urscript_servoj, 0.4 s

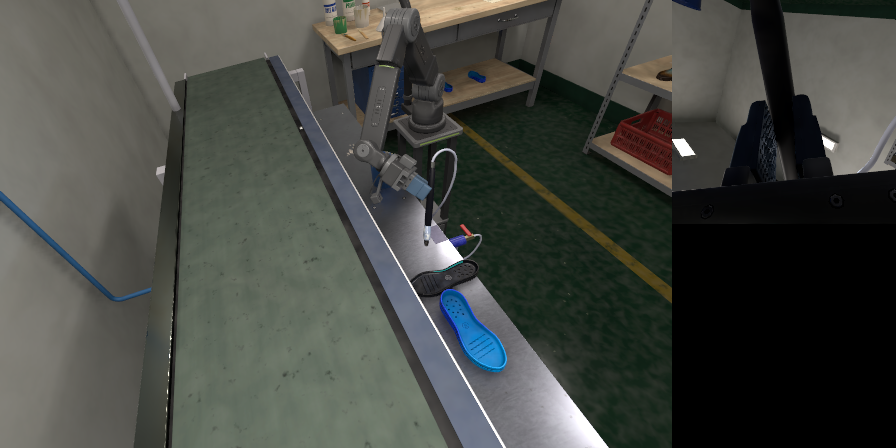R joints -40 34 111 -102 -69 8, 234 428 223, -55 72 -41, -56 -69 -45, 16. Camera 566 1029 802, -11 -71 -70, -95 29 -14
servoj([-0.7003, 0.5947, 1.9435, -1.7845, -1.1978, 0.1318])
rq_move(211)

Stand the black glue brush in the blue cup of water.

servoj([-0.5003, 0.4060, 2.1105, -2.0795, -1.2999, 0.2373])
rq_move(255)
